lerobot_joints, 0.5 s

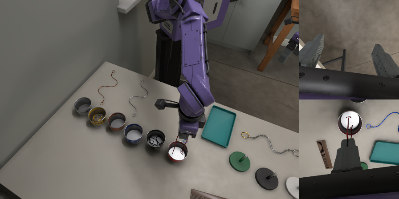R joints 125 5 -36 55 54 -89 -59, 612 -454 190, 2 -1 -100, -79 61 -2, 1. L joints 154 2 9 96 12 -68 29, 520 197 198, 0 0 -100, 0 100 0, 94. Torso joints 696. Camera 799 -687 753, -53 29 -80, 48 88 0
{"right_j1.pos": 124.5, "right_j2.pos": 4.5, "right_j3.pos": -35.6, "right_j4.pos": 54.8, "right_j5.pos": 53.8, "right_j6.pos": -88.9, "right_j7.pos": -58.9, "right_grip.pos": 1, "left_j1.pos": 153.6, "left_j2.pos": 1.6, "left_j3.pos": 9.0, "left_j4.pos": 96.0, "left_j5.pos": 12.4, "left_j6.pos": -68.4, "left_j7.pos": 29.5, "left_grip.pos": 100, "t1.pos": 696.0}

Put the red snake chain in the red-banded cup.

{"right_j1.pos": 113.6, "right_j2.pos": 4.9, "right_j3.pos": -33.7, "right_j4.pos": 57.5, "right_j5.pos": 53.4, "right_j6.pos": -73.3, "right_j7.pos": -67.2, "right_grip.pos": 0, "left_j1.pos": 153.6, "left_j2.pos": 1.6, "left_j3.pos": 9.0, "left_j4.pos": 96.0, "left_j5.pos": 12.4, "left_j6.pos": -68.4, "left_j7.pos": 29.5, "left_grip.pos": 100, "t1.pos": 696.1}
